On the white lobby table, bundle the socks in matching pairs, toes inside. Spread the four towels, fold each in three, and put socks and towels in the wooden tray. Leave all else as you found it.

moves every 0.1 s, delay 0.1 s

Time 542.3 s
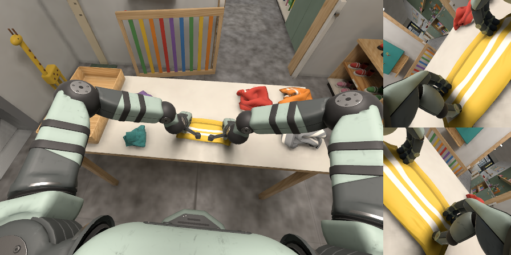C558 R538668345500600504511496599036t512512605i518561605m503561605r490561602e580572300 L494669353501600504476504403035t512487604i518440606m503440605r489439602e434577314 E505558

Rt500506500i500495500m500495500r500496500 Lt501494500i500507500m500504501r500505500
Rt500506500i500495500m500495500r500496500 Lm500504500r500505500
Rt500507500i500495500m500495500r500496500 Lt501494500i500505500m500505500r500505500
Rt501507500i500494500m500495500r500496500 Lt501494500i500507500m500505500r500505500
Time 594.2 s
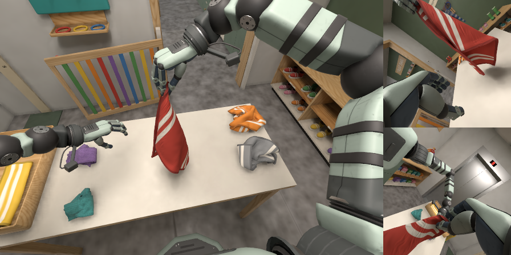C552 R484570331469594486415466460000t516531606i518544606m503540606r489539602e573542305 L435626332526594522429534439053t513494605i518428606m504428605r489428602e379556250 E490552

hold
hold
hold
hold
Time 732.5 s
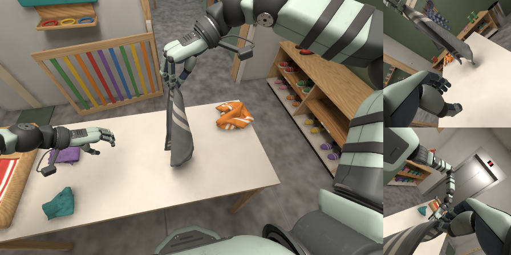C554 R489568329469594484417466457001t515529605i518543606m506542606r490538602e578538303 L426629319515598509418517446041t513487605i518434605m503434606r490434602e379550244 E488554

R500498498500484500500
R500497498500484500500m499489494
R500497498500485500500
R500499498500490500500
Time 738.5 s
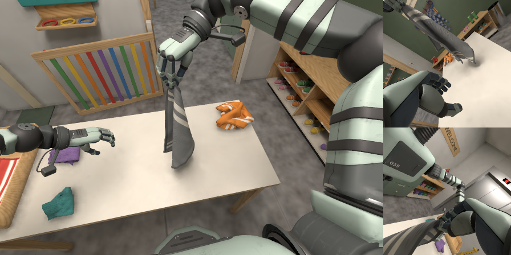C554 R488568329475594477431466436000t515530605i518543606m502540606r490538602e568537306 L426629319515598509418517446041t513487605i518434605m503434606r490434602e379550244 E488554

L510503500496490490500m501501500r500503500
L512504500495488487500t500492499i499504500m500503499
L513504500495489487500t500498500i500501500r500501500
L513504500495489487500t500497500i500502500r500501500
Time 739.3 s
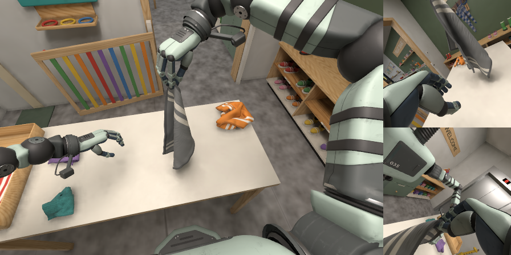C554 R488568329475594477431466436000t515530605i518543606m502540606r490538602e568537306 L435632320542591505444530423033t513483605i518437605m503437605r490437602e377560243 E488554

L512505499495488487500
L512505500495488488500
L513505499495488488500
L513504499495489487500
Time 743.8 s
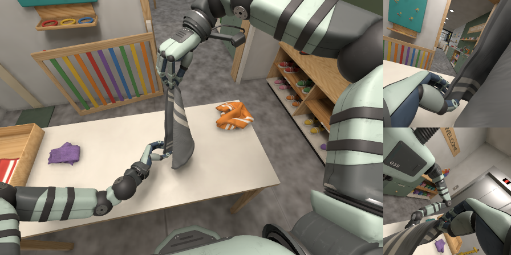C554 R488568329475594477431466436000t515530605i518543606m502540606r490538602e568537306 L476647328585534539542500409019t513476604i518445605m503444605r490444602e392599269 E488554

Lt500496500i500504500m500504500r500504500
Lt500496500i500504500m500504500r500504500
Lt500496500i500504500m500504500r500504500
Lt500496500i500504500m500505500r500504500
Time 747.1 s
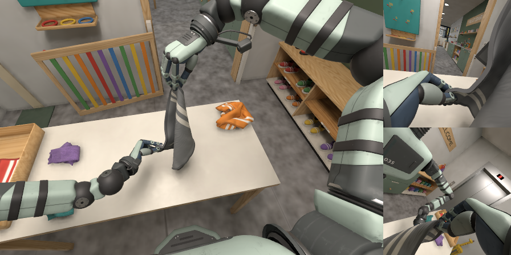C554 R491569329471593479425464445000t515530605i518543606m502540606r490538602e574538305 L468640327580550534539501408000t514468606i519455606m506457607r490462602e386586265 E488554

R509504500499509502500 L475478495495504515500
R510508500499510502500 L480477495499505515500
R511511500500510502500 L486476494503508515500
R512513500500510502500 L489476494505510516500e494480482
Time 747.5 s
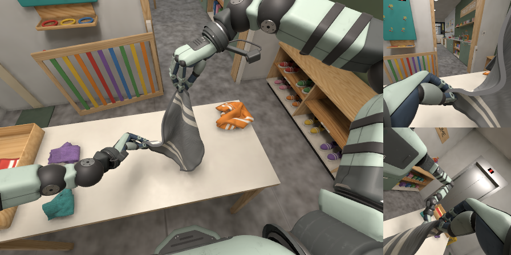C554 R495572330466592482419461456000t514530605i518543606m502540606r490538602e582541303 L458631325569567527532505405000t514468606i519455606m506457607r490462602e380568256 E488554

R512513500499510502500e521515495 L489475494506510516500e496484481
R512513500499510502500 L490476494506510515500
R512513500500511503500 L489475495506510515500
R511512499500510503500 L489475495506510515500
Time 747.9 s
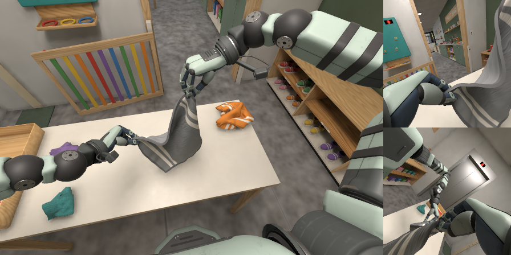C554 R499578330461591487414459469000t514530605i518543606m502539605r490538602e592547300 L453621323556579524515518403000t514468606i519455606m506457607r490462602e378560248 E488554

R511513499499510502500 L490475494506510515500
R511513500499510502500 L490476494506510515500
R511513500500511502500 L489476494506510515500
R511513500500511502500 L489476494506510515500
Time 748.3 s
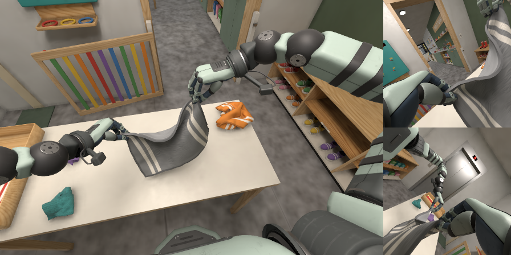C554 R504583331456589492412455483000t514530605i518542606m502539605r490538602e600552296 L447611321542588524496528404000t515468606i519455607m506457607r490462602e377555240 E488554

R512512499500510503500 L489475494506509514500
R512513499499510503500 L489475494506509515500
R511513500499510502500 L489476494506510515500
R511513500499510502500 L490476494506510515500
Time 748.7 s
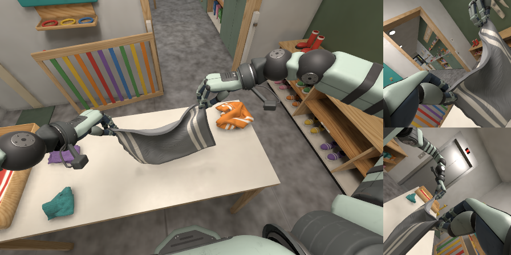C554 R508589331452588499412452497000t514530605i518542606m502539605r490538602e607557290 L442601319526593527476533409000t515467606i519454607m506457607r490462602e376552234 E488554

R510512499500510502500 L490478495506509513500
R506507499 L494486496504505509500
R502502499 L498494498
R500500500500500500500
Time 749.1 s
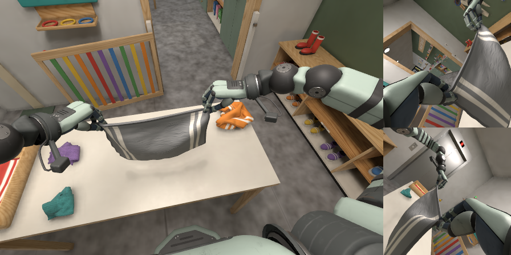C554 R511593332450587504414450506000t514530605i518542606m502539605r490538602e611562286 L438594318514594532461534415000t515467606i519454607m506457607r490462602e376551229 E488554

hold
hold
hold
hold
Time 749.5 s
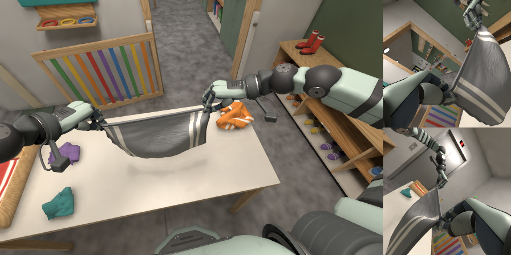C554 R511594332450587504414450506000t514530605i518542606m502539605r490538602e611562285 L438594318514594531461534414000t515467606i519454607m506457607r490462602e376550229 E488554

R500499498 L500499498
hold
hold
R500499499
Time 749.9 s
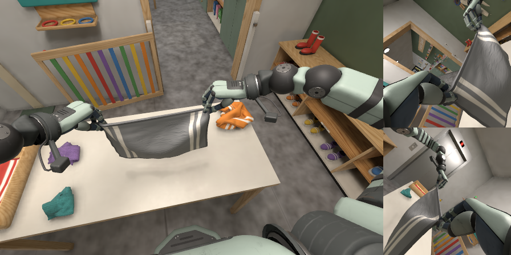C554 R511593332450587504414450506000t514530605i518542606m502539605r490538602e611562285 L438594318514594531461534414000t515467606i519454607m506457607r490462602e376550229 E488554

hold
hold
hold
hold
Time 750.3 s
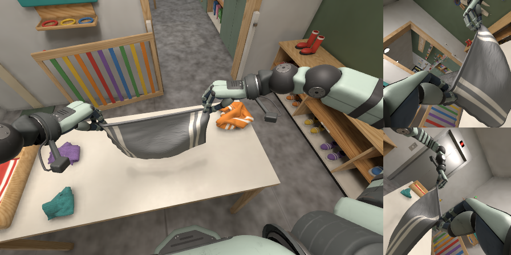C554 R511593332450587504414450506000t514530605i518542606m502539605r490538602e611562285 L438594318514594531461534414000t515467606i519454607m506457607r490462602e376550229 E488554

hold
hold
hold
hold
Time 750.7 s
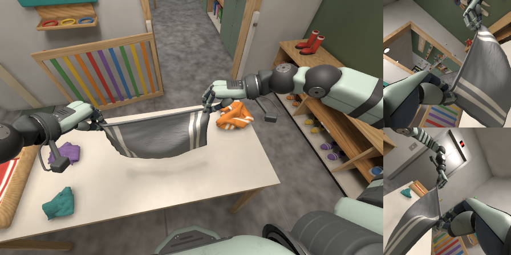C554 R511593332450587504414450506000t514530605i518542606m502539605r490538602e611562285 L438594318514594531462534414000t515467606i519454607m506457607r490462602e376550229 E488554

hold
hold
hold
hold
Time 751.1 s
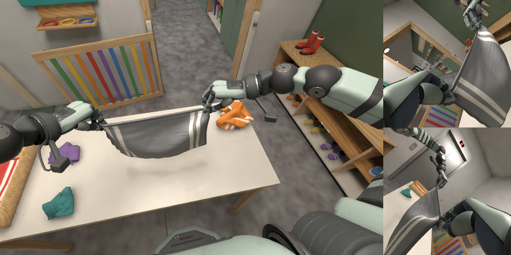C554 R511593332450587504414450506000t514530605i518542606m502539605r490538602e611562285 L438594318514594531462534414000t515467606i519454607m506457607r490462602e376550229 E488554

hold
hold
hold
hold
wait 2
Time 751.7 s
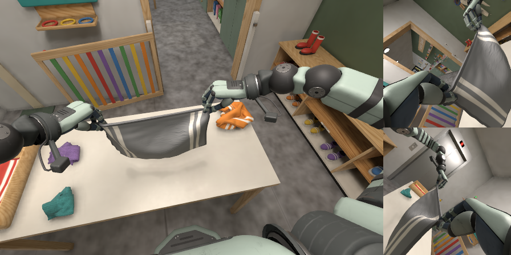C554 R511593332450587504414450506000t514530605i518542606m502539605r490538602e611562285 L438594318514594531462534414000t515467606i519454607m506457607r490462602e376550229 E488554

hold
hold
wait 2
R502506488500500498500 L502507489498505501500
R504513478500500496500 L504514479497510502500
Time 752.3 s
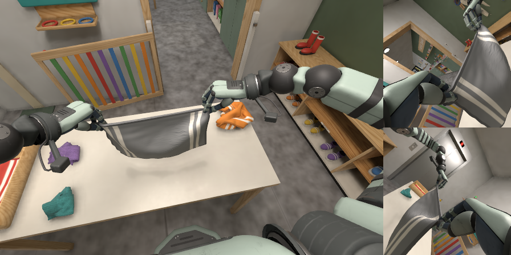C554 R511593332450587504414450506000t514530605i518542606m502539605r490538602e611562285 L438594318514594531461534414000t515467606i519454607m506457607r490462602e376550229 E488554

R504517474500500495500 L505517474496512503500
R504517474500500495500 L505517474496512503500
R504517474500500496500 L505517475496512503500
R505517475499500496500 L505517476496512503500
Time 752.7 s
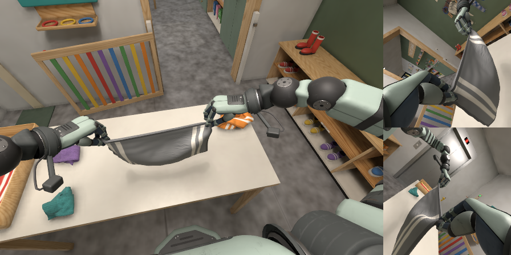C554 R513601321457590504410456507000t514530605i518542606m502539605r490538602e615565280 L441602307515596523445528421000t515467606i519454607m506458606r490462602e374558224 E488554

R505517475499500495500 L504517476496512503500
R504516476500500495500 L504517477496511502500
R503514485500500496500 L502514485497507502500
R501511495 L501512494
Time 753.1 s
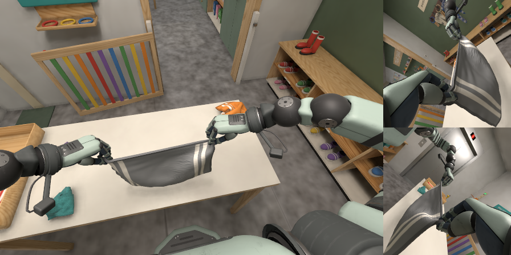C554 R515607312462592503408462507000t514530605i518542606m502539605r490538602e617567277 L442608298515598516433522429000t516467606i519454607m506458606r490462602e373563222 E488554

R500511500500500498500 L501511500498500501500
R500511501500500498500 L500510502498500501500
R500510501 L500510501499500501500
R500509500500500499500 L500509500500500501500
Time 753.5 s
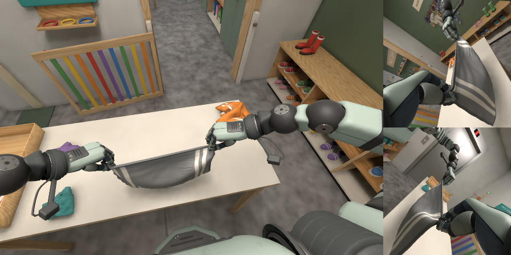C554 R515613311465594503407465507000t514530605i518542606m502539605r490538602e616567278 L442614298513598513431519430000t516467606i519454607m505458606r490462602e373562223 E488554

R500505499500500499500 L500506499500500501500
hold
hold
hold
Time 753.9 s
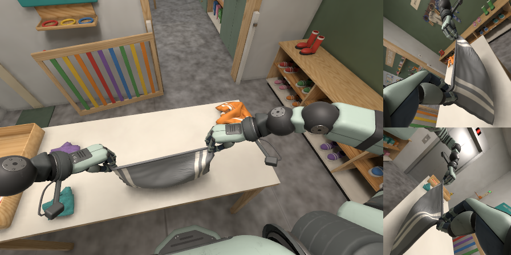C554 R515615312466594503406466507000t514530605i518542606m502539605r490538602e616567279 L442616298512598513431518430000t516467606i519454607m505458606r490462602e373562224 E488554

hold
hold
R500500500 L500499499
hold
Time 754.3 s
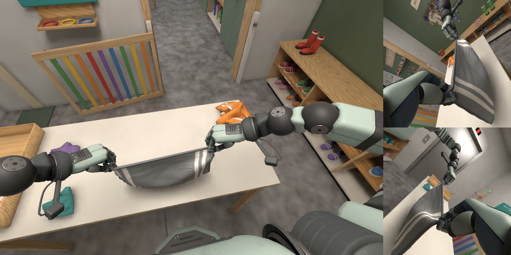C554 R515615312466594503406466507000t514530605i518542606m502539605r490538602e616567279 L442616298512598513431518430000t516467606i519454607m505458606r490462602e373562224 E488554

hold
hold
L500499499
hold
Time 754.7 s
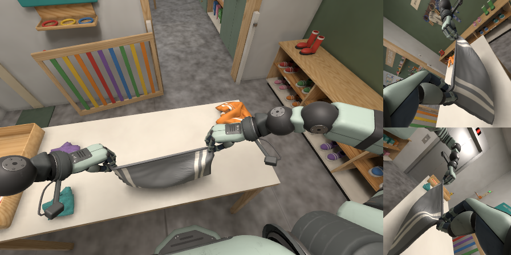C554 R515615312466594503406466507000t514530605i518542606m502539605r490538602e616567279 L442616298512598513431518430000t516467606i519454607m505458606r490462602e373562224 E488554

hold
hold
hold
hold
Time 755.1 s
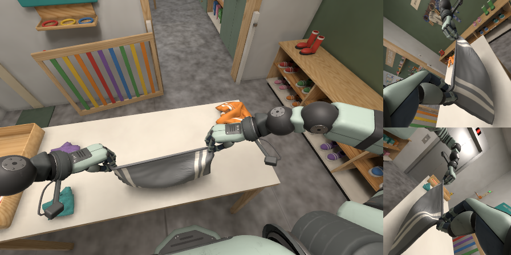C554 R515615312466594503406466507000t514530605i518542606m502539605r490538602e616567279 L442616298512598513431518430000t516467606i519454607m505458606r490462602e373562224 E488554

hold
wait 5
R499506505500500499500 L499506506499498501500
R497513512500500497500 L498513512498495501500
R497517516500500497500 L497517516497494502500e503490522
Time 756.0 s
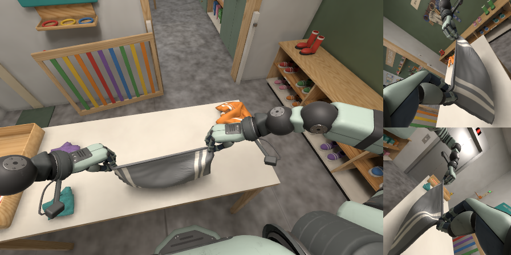C554 R515616313466594503406466507000t514530605i518542606m502539605r490538602e615567281 L442617299512599513432517429000t516467606i519454607m505458606r490462602e373561226 E488554

R497516516500500497500 L497517516497494502500
R497516514500500497500 L498516514498494502500
R497515514500501497500e489501516 L498515514498494502500
R497515514500501497500 L498515514498494502500
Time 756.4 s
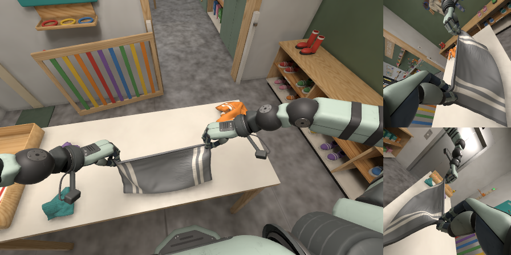C554 R513624319471596502405471507000t514530605i518542606m502539605r490538602e611565287 L441624305508599509438512422000t515467606i519454607m505458606r490462602e375556235 E488554

R497516515500500497500 L498515515498494501500
R496517516500500497500 L497516516498494501500
R496517517500501497500 L496517518497495502500
R496517518500502497500 L497517519497495502500
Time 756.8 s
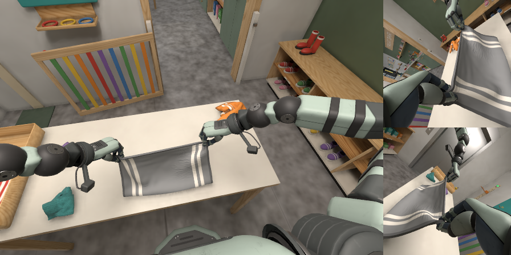C554 R512631326475597502403475508000t514530605i518542606m502539605r490538602e605566294 L439631312505600506445508417000t515467606i519455607m505458606r490462602e378554245 E488554

R496517518500502497500 L497517519497494502500
R496518518500502497500 L497517518497494501500
R496517518500502498500 L497517518497494501500
R496517517500501497500 L497517518497494501500
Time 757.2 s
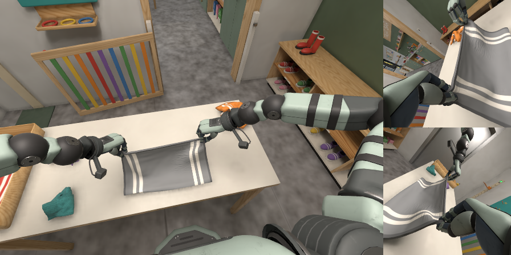C554 R510640335480598502403480511000t514530605i518542606m502539605r490538602e598567302 L438640321502600501453501412000t515467606i519455606m505458606r490462602e384554258 E488554

R496517517500501497500 L497517519497494502500
R496517518500502497500 L496518519497494502500
R496518518500502497500 L496518518497494502500
R496517518500502497500 L497517518497494501500
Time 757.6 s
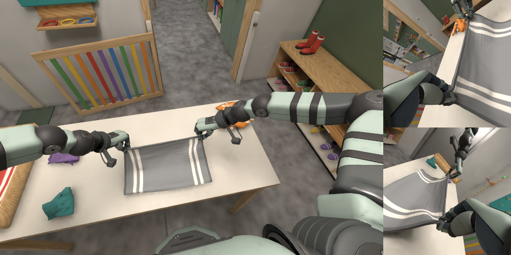C554 R509647343484599502402484513000t514530605i518542606m502539605r490538602e590569307 L436648329499600496461496408000t515468606i519455606m505458606r490462602e389556267 E488554

R496518518500502497500 L497517518496494501500
R496517518500502497500 L497517519497494502500e515514521
R496518518500501497500 L497517519497494502500
R496517518500501497500 L496518519497494502500
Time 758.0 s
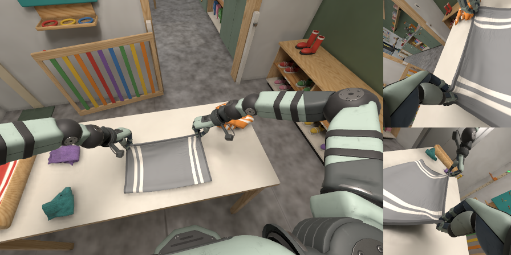C554 R508654350488599502402488515000t514530605i518542606m502539605r490538602e584572311 L435655336498600491468491406000t515468606i519455606m505458606r490462602e394560274 E488554

R496517518500501497500 L496517518497494502500
R496514516500501498500 L497514516497495501500
R497511513500501498500 L498511514497496501500
R498510512500501497500 L498509513497496501500
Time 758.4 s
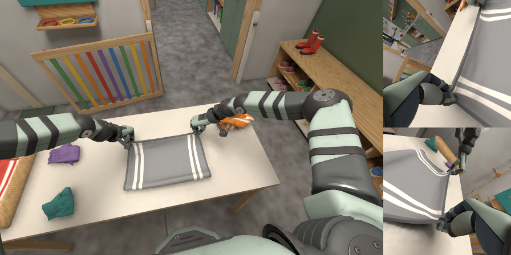C554 R506662358492600501402492516000t514530605i518542606m502539605r490538602e576576314 L434662344497599486476485404000t515468606i519455606m505458606r490462602e401565281 E488554

R497510512500500497500 L498509512497496501500
R497510512 L497510513497496500500
R497509512500500498500 L497509512498496500500
L498505507
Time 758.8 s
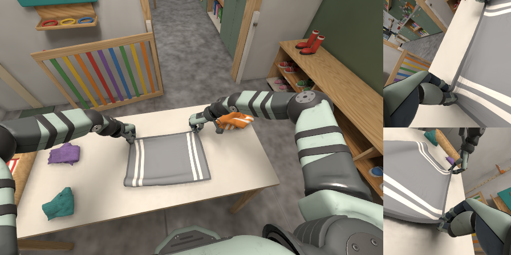C554 R505666364495600501401495516000t513530605i518542606m502539605r490538602e569579316 L433667350497598481482481404000t515468606i519455606m505458606r490462602e407569286 E488554

R499500501
L500499498
hold
hold
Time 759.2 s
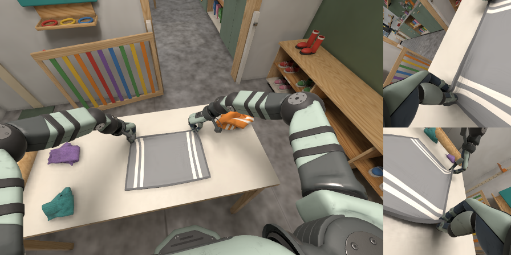C554 R505668365496600501401496517000t513530605i518542606m502539605r490538602e567580317 L432668352497598480484480403000t515468606i519455606m505458606r490462602e408570287 E488554

R500500500 L500500499499500500500
hold
hold
hold
